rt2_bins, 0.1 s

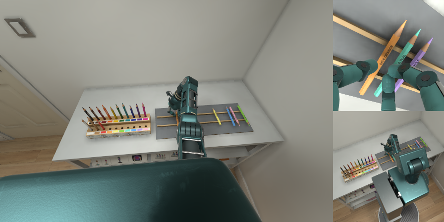R 155 549 71, 14 0 -99, 99 -1 14, 12, tips 0 -26 152, 7 4 153, -8 5 153. Base. Head 85 52. Camera 37 75 717, 5 61 -79, 100 -9 0

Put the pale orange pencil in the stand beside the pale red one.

0 128 128 128 128 128 128 236 128 128 128 128 128 128 128 128 128 128 128 128 128 128
